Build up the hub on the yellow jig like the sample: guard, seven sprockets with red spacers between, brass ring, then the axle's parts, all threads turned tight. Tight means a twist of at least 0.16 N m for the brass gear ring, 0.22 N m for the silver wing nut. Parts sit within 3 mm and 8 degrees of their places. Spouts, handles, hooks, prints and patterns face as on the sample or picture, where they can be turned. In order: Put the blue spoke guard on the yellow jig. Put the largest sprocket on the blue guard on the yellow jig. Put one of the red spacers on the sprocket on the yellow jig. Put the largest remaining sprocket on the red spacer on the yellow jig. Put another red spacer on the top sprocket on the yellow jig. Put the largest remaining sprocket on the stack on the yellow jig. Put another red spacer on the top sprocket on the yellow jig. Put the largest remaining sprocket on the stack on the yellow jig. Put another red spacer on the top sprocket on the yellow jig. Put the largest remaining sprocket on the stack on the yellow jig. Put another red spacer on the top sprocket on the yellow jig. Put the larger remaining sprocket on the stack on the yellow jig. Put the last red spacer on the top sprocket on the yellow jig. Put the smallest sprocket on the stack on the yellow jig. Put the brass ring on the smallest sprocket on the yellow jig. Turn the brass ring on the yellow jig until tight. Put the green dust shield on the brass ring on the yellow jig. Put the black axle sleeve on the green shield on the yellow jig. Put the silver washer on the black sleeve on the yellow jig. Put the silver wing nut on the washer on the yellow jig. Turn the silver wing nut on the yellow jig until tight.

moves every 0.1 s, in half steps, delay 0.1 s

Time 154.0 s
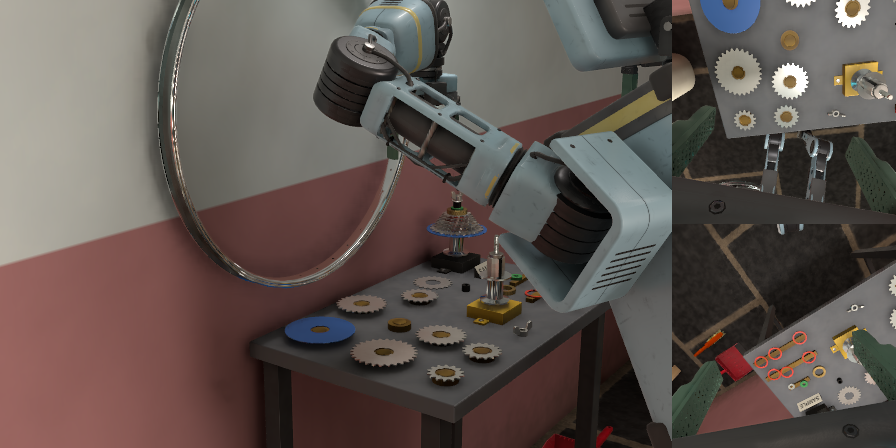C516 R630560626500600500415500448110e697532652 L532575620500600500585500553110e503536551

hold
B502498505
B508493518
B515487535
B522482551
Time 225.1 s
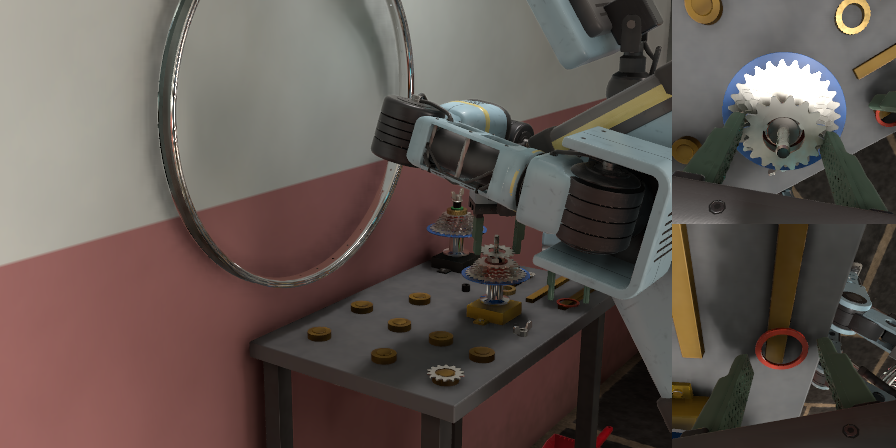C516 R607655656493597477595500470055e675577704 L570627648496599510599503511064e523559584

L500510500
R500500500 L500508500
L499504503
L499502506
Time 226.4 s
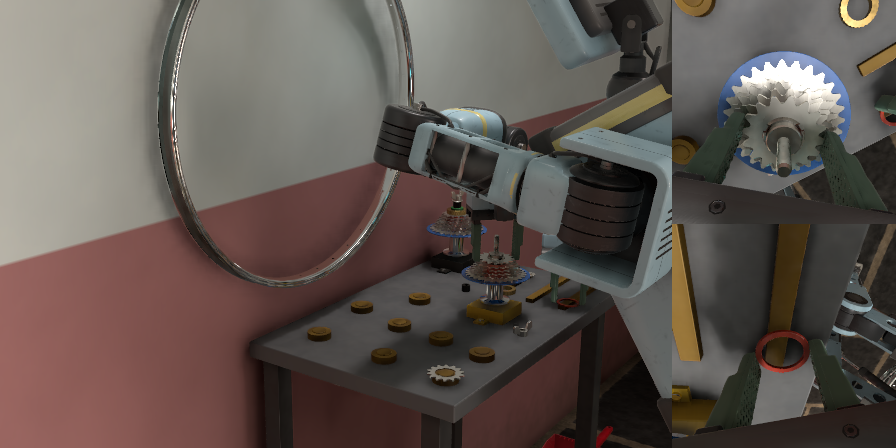C516 R607655656493597477595500470042e675577704 L570630648499600504599500511064e524562586

L500502500497500499500
hold
R500496500 L500502500497500499513
R499482503 L500502500497500499500
R496462505 L500498500
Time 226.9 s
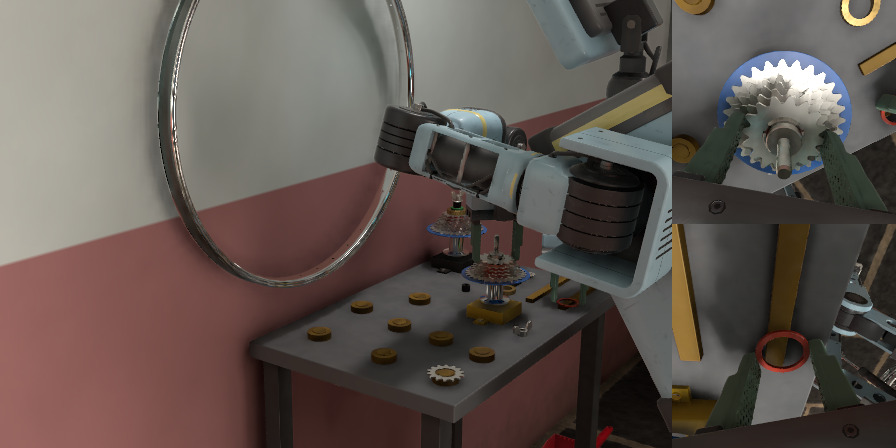C516 R607655656493597477595500470042e675577704 L570630648500600502599500511070e524562586

R487436501 L502484499
R473416498 L501464497
R459406491e465458508 L494444487
R451404486500500500500e448452507 L488438474
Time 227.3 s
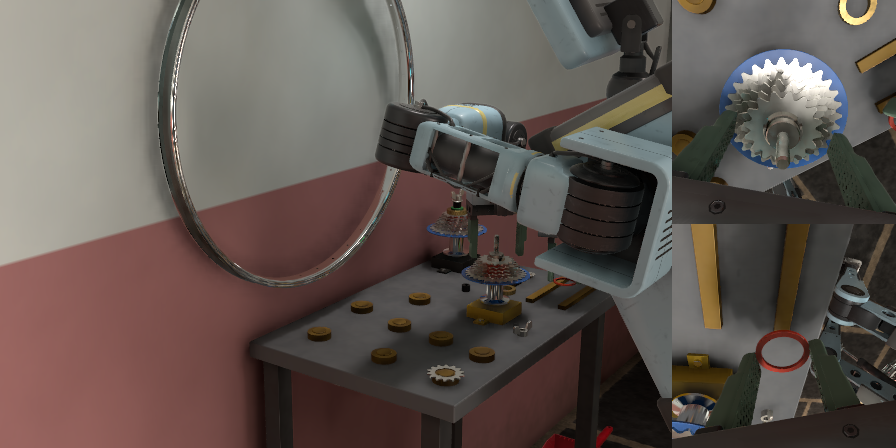C516 R604642656492597477595500469042e675573704 L570627648500600502599500511077e524560586

R444406483e441452504 L476472447
R439412482e434452501 L465514423
R428424480e420456497 L460540411
R414436476e408458492 L460544411500500500493e447512432
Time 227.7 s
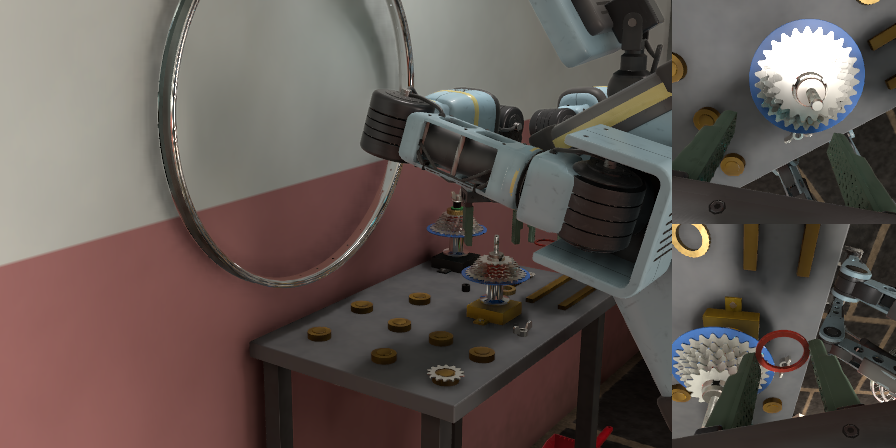C516 R592622653492597477595500469042e662562705 L565621638500600502599500511077e517556577

R407468476500502500500e400470488 L461546413e452512428
R408500478 L461544413497502499500e456516431
R438534485 L461546413e458520427
R472554494 L461546413e461520423
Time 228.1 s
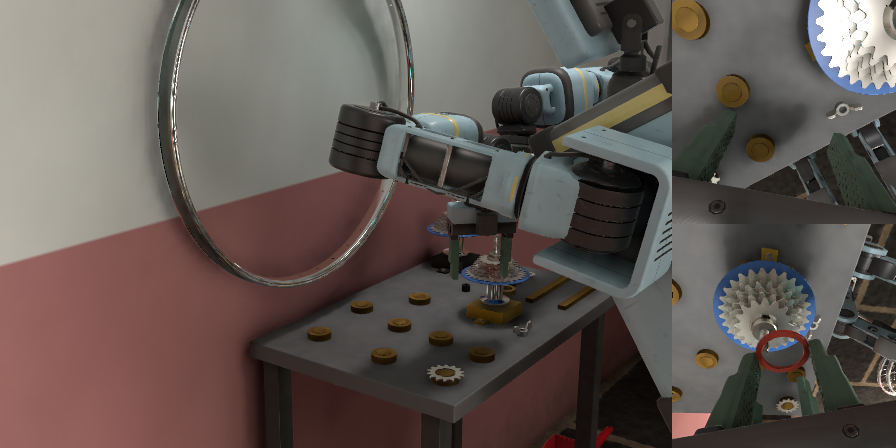C516 R573614648493597477595500469042e641556703 L556630619500600502599500511077e506559562

R496554500 L463544412500500500500
R501542502 L464544414
R502524499 L461546413
R500508500 L460544414
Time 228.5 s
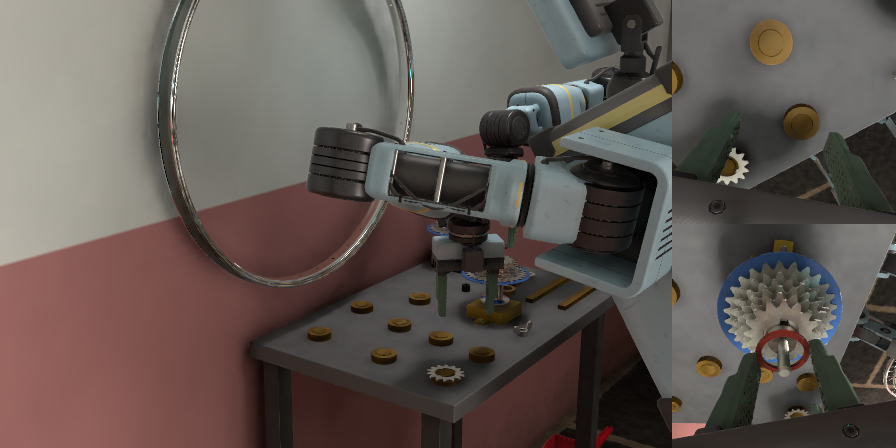C516 R570625647492597477595500469042e637561703 L547642598500600502599500510070e497566539

L465542418500502500500e489522408
L468538428e496518415
L476528444e500510436
L484520463e501508457
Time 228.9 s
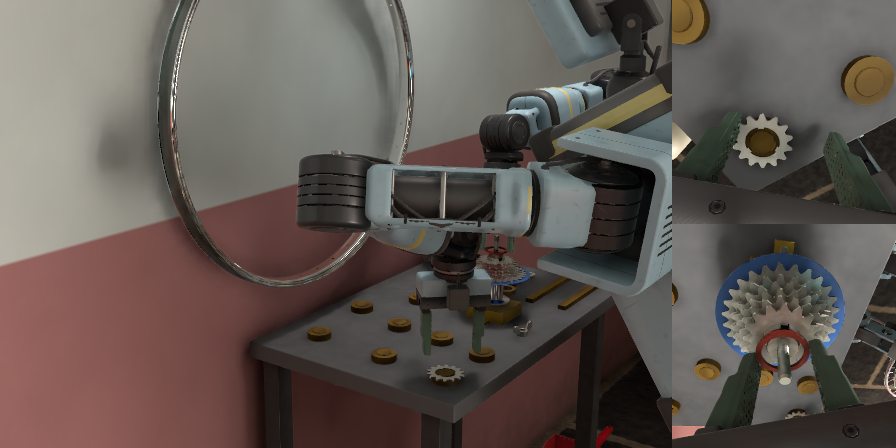C516 R570625647492597477595500469042e637561703 L540650582499600502600500509070e495569524

L491510482
hold
hold
hold
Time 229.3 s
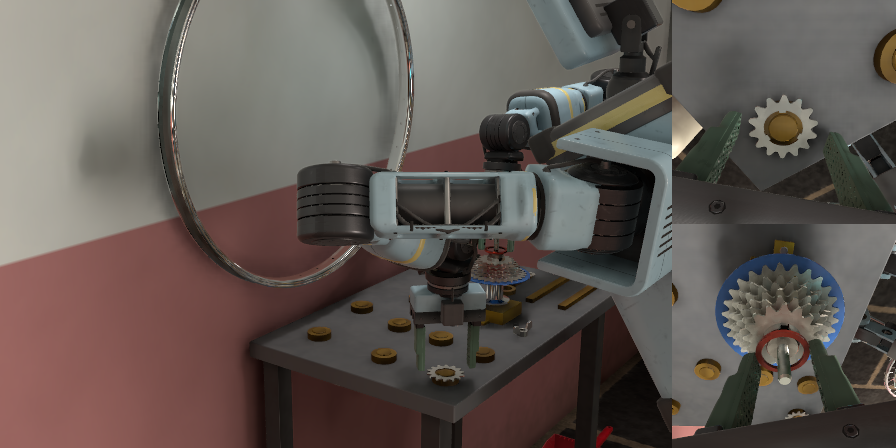C516 R570625647492597477595500469042e637561703 L538652577499600502600501509070e495570518

R500508500 L500510500497498499500
R502516499498500501500 L499520498
R502518499 L499518498
R500514500498500501513 L500508500500500500474
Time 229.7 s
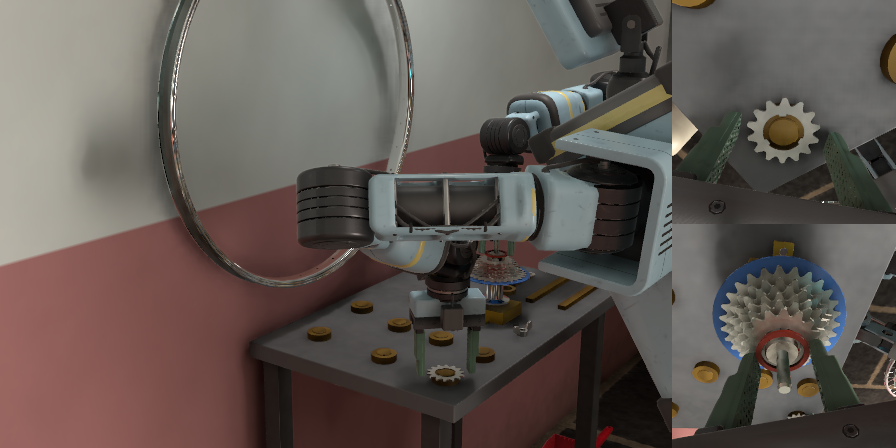C516 R570628647492597477595500469042e637562703 L538655577500600501599500510070e495572519

R500508500 L500502500
hold
hold
R500498500
R500484500
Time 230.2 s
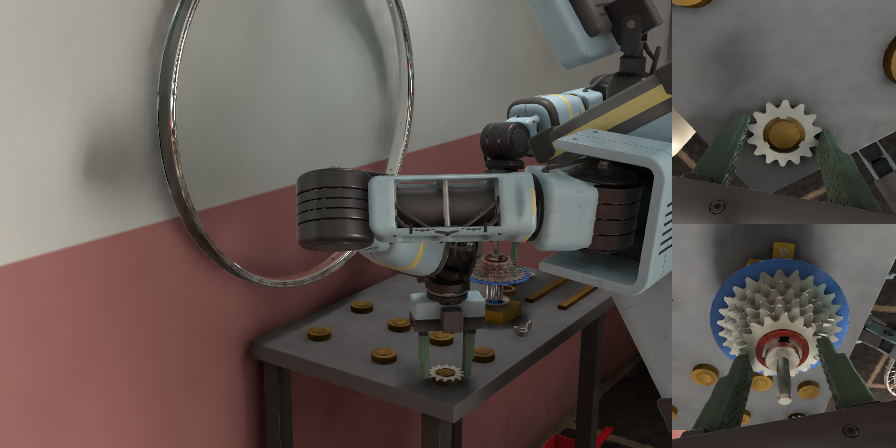C516 R570629647492597476595501469055e637564703 L538656577500600501599500510057e495572519

R500466504502500499500 L500496500
R505450516503500498500e513470499 L500482500
R511448533505500497500e527468502 L502462503500498500500
R520486558508500497500e537492505 L506442513500494500500
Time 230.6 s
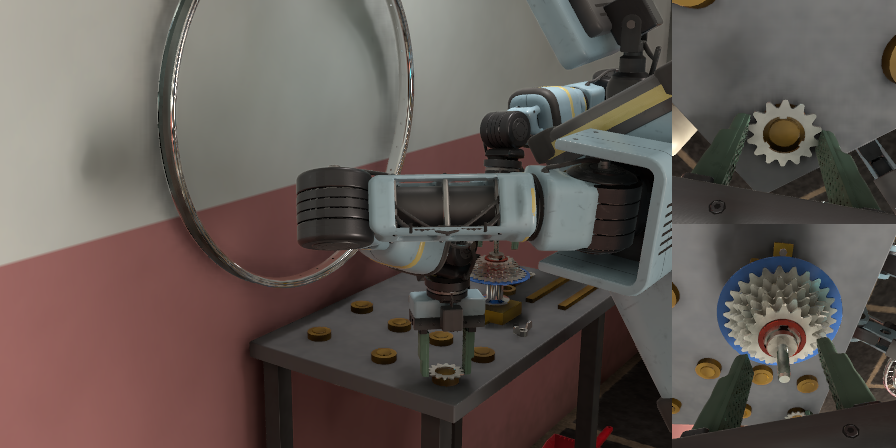C516 R571621650493597478595500469055e640558703 L537653577500600501599500510057e495570518

R525534577512500497500e541512509 L511428524497490499500
R526566578514500496500 L519426540497482499500
R523576570514500496500 L525430558497474499500
R521582563514500496500 L532438572496468498500e511456585
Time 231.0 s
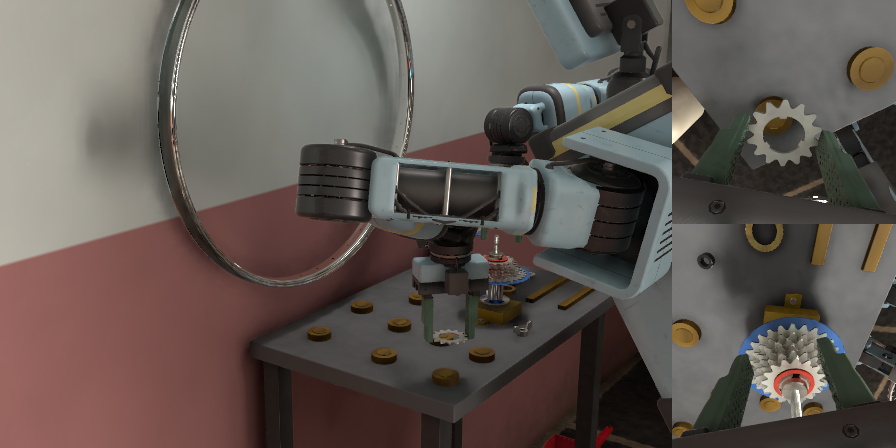C516 R576629665495599486595500469055e648563705 L541638584500600500598500521057e496561527

R520586558514500496500 L536442583496462498500
R519582552514500496500 L539446587499460498500
R516574544512500497500e504522502 L540448589499460498500
R511556533510500496500 L540450589498460497500
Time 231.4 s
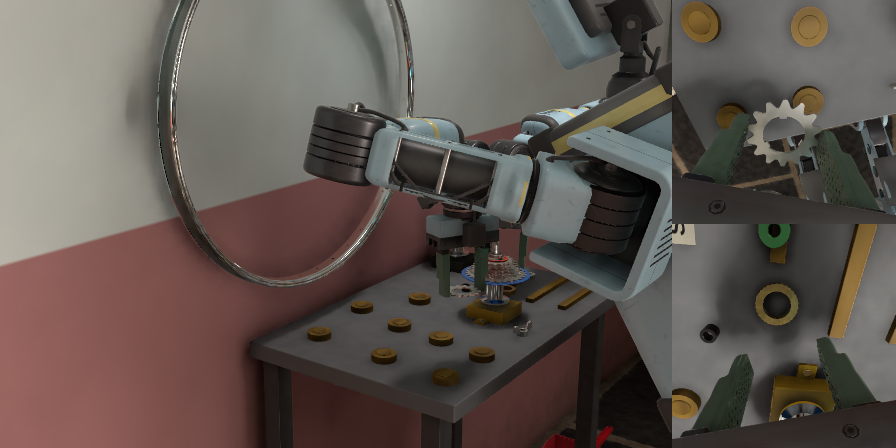C516 R580645676498600495595500469055e650569706 L548626599502600498590499544057e499555542

R507536522506500498500 L542452592498460497500e537470581
R502518511 L541460595501460497500e543472579
L543468598501460497500e549480580
L544480600501460497500e551494581
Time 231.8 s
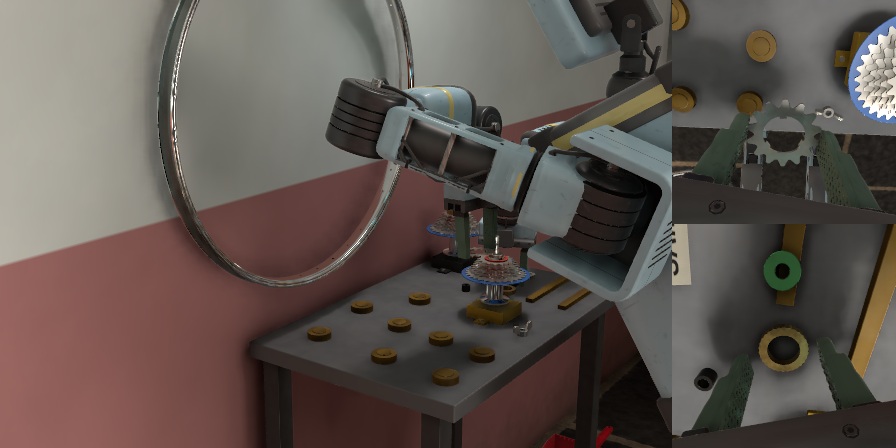C516 R582654681500600500595500469055e649571706 L558615622505600497570498572057e510548565

R500498500 L543492601501460497500e554502577
L543502598501462497500e557510575
L538512590501466497500e557512568
L524534556501478497500
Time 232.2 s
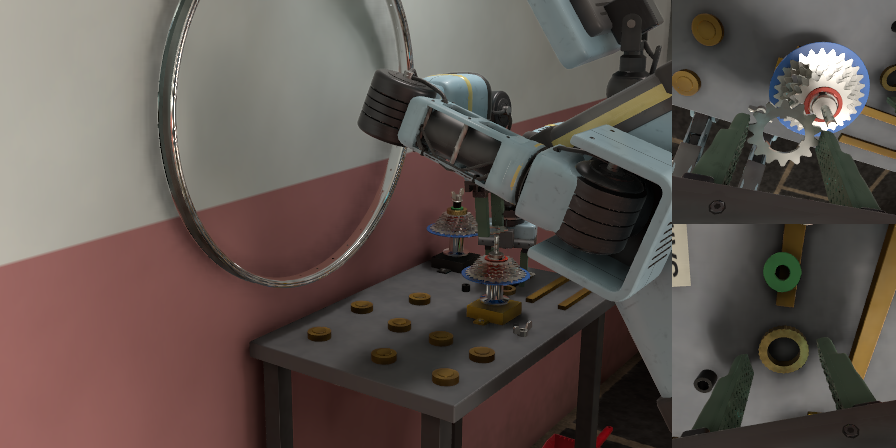C516 R582654681500600500595500469055e649571706 L566614641508600498549498587057e520549578

L508554523
L500556504502498499500
L497544499
L499524498
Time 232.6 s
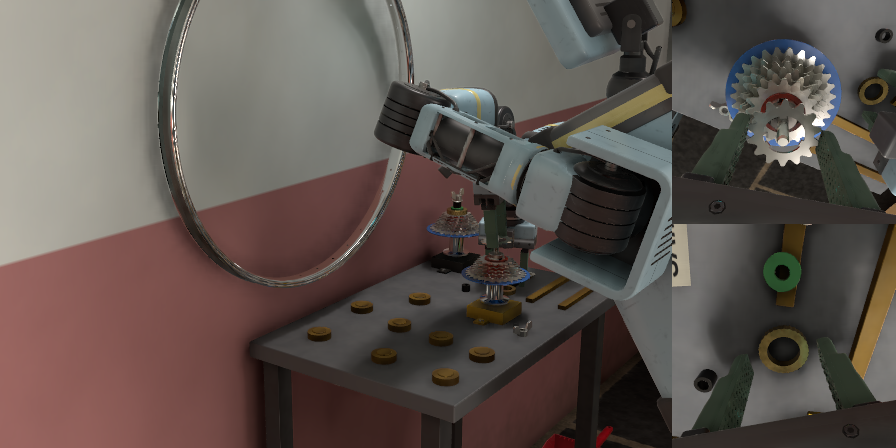C516 R582654681500600500595500469055e650571706 L570623648510600499539497592057e525554584

hold
hold
hold
hold
R500512500502500499500 L498504501
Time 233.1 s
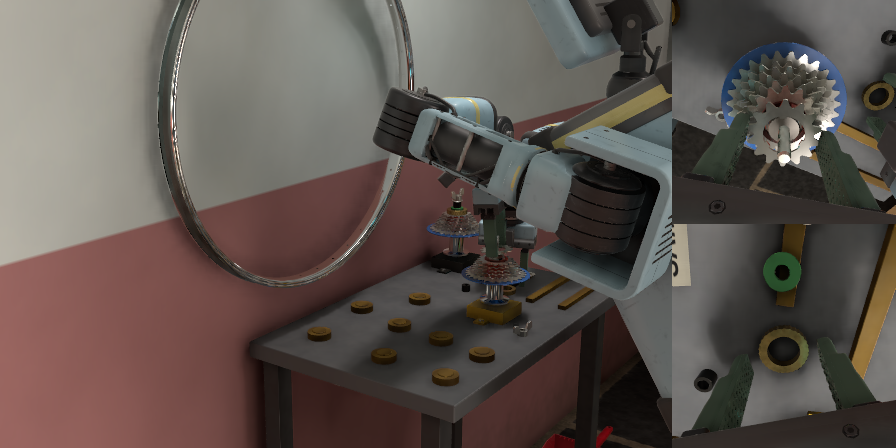C516 R582654681500600500595500469055e650571706 L570626648510600499539497592057e524556585

R500522500 L497506499501502502500
R500520500 L497510499
R500510500500500500474 L498512501
L500510500
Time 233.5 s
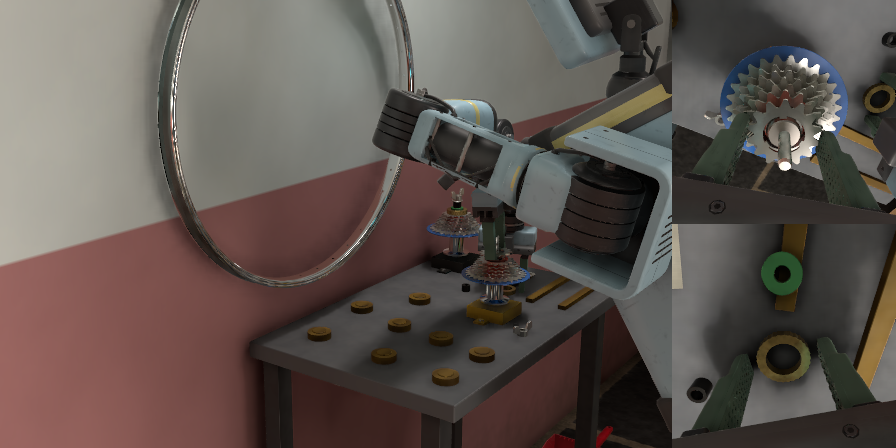C516 R582657681500600500595500469055e648573706 L569628648509600499540497591057e524556585

L502506499
L502504499
L504502500
L506502498
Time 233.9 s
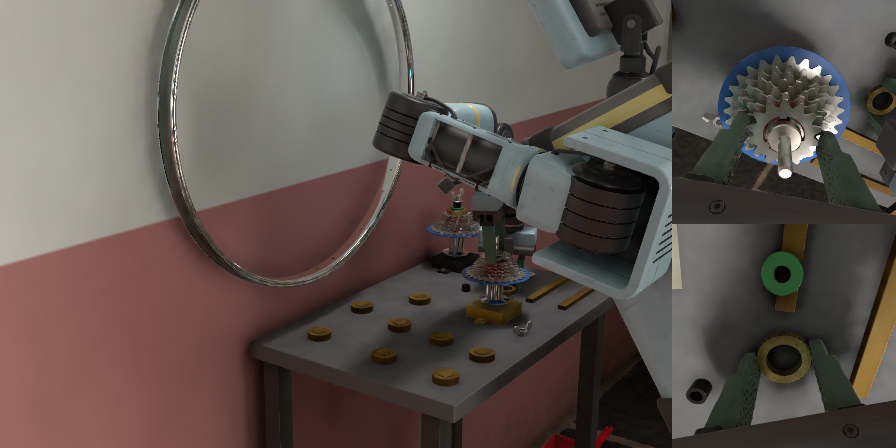C516 R582657681500600500595500469042e648573706 L570629648509600499540497591057e524557585

hold
L503502501500500507500
L500502500500500512500
L500500500
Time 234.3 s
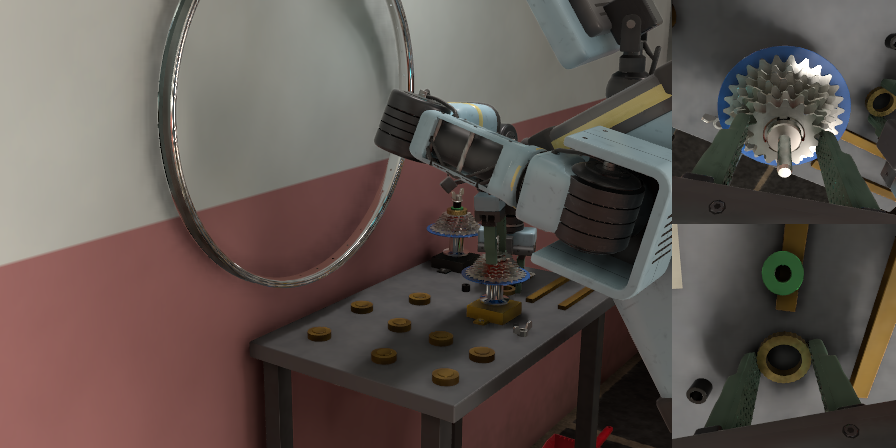C516 R582657681500600500595500469042e648573706 L570629648505600500540498592057e525557586

L500500500501500502500
hold
hold
L500500500499498503500
hold
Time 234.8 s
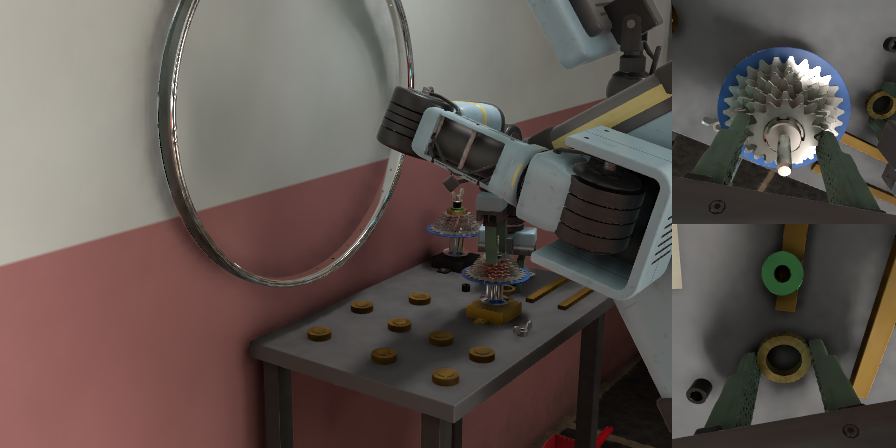C516 R582657681500600500595500469042e648573706 L570629648503600500540499592057e526555586

L499498498500500504500
L497498499500500504513
hold
L500500500
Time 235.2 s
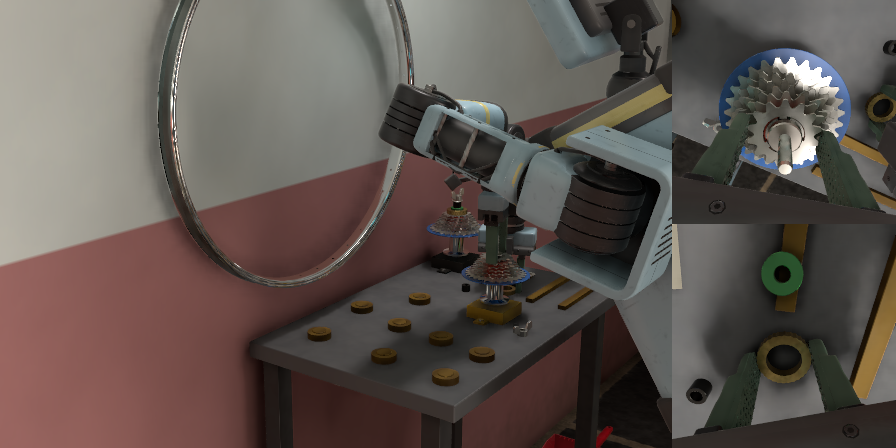C516 R582657681500600500595500469042e648573706 L570629648500600500540500592062e527555587

hold
L500498500
L500482500
R500496500 L500462500
R501480497 L499436498
